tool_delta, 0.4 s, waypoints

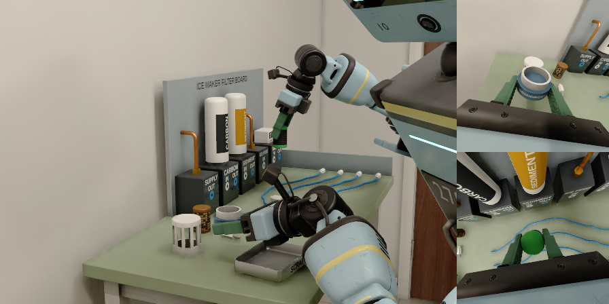R 130 236 1425, -37 91 17, 42 0 91, 38. L -2 334 974, -77 28 58, 60 -1 80, 57. Base. Camera 412, 0 20 98, 100 1 0

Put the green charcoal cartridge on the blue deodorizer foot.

R481343491520500455490 L500500500500500500490 B500500500
